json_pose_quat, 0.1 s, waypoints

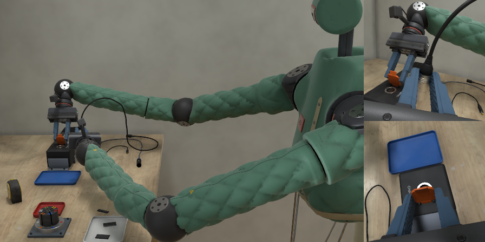R 955 -528 108, 5 63 -77, 100 -9 -1, 31. L 864 -433 163, 23 -97 7, -96 -24 -12, 18. Camera 632 1281 723, -8 -95 -30, -100 9 -1
{"right": {"position": [0.955, -0.528, 0.108], "rotation": [0.230, -0.695, -0.635, -0.247], "gripper": 0.031}, "left": {"position": [0.864, -0.433, 0.163], "rotation": [0.417, 0.509, -0.455, 0.599], "gripper": 0.018}}

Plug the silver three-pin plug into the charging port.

{"right": {"position": [0.954, -0.537, 0.105], "rotation": [0.319, -0.654, -0.592, -0.346], "gripper": 0.024}, "left": {"position": [0.872, -0.447, 0.138], "rotation": [0.389, 0.587, -0.407, 0.581], "gripper": 0.000}}
